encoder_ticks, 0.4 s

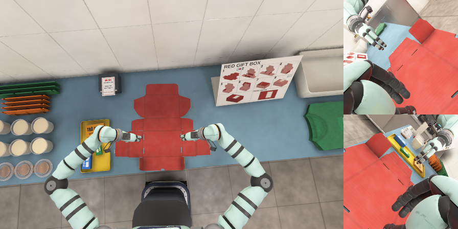R joints 83 68 -68 94 -69 66 103, 531 -145 905, 0 16 -99, 0 99 16, 20, tips 13 23 104, 18 56 105, 3 57 105. L joints 84 67 -69 94 -69 65 104, 530 138 904, 0 -15 -99, 1 99 -15, 13, tips 13 -29 103, 18 -52 105, 3 -55 105. Torso joints 167. Base. Camera 429 -63 1990, 21 0 -98, -2 -100 0
2997,2825,1271,3120,1261,2801,3218,20,13,23,104,18,56,105,3,57,105,3008,2816,1259,3122,1262,2793,3227,13,13,-29,103,18,-52,105,3,-55,105,167,0,0,2048

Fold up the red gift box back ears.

3016,2699,1237,2818,1252,2927,3013,22,13,22,104,18,56,106,3,57,105,3022,2695,1229,2826,1256,2913,3026,22,13,-22,105,17,-56,105,3,-57,106,167,0,0,2048
